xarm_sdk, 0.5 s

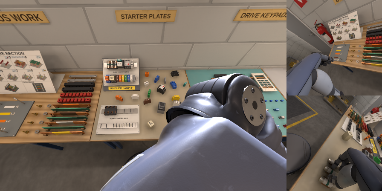R 83 -388 21, 0 0 -100, 67 74 0, 8, tips 15 30 125, 16 63 125, 6 43 74, -10 40 66, -22 40 60. L 494 359 431, 0 0 -100, -100 0 0, 96, tips 15 12 123, 21 -106 124, 4 -106 125, -13 -107 122, -28 -104 102. Base. Head -44 57. Camera 100 -48 728, 39 -37 -84, -69 -72 0
right.set_servo_cartesian([83.4, -387.7, 20.7, 180.0, 0.0, 137.6])
right.set_gripper_position(70)
right.move_thumb(14.9, 30.4, 124.7)
right.move_index(15.6, 63.2, 125.5)
right.move_middle(6.4, 43.4, 73.9)
right.move_ring(-9.9, 40.0, 66.0)
right.move_little(-21.6, 39.5, 59.6)
left.set_servo_cartesian([494.4, 358.8, 430.7, 179.9, -0.1, -89.9])
left.set_gripper_position(850)
left.move_thumb(15.0, 12.0, 123.1)
left.move_index(21.1, -105.6, 124.2)
left.move_middle(4.0, -106.2, 125.3)
left.move_ring(-12.6, -106.9, 121.5)
left.move_little(-28.1, -104.4, 102.2)
base.move(0.0, 0.0, 0.0)
head.move(-44.0, 57.5)

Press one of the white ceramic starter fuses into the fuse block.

right.set_servo_cartesian([83.4, -387.7, 15.1, 180.0, 0.0, 137.5])
right.set_gripper_position(0)
right.move_thumb(15.9, 42.8, 122.1)
right.move_index(17.4, 52.7, 123.0)
right.move_middle(6.2, 43.3, 73.4)
right.move_ring(-9.9, 40.0, 65.0)
right.move_little(-21.1, 39.3, 58.8)
left.set_servo_cartesian([494.5, 358.8, 430.7, 179.9, -0.1, -89.9])
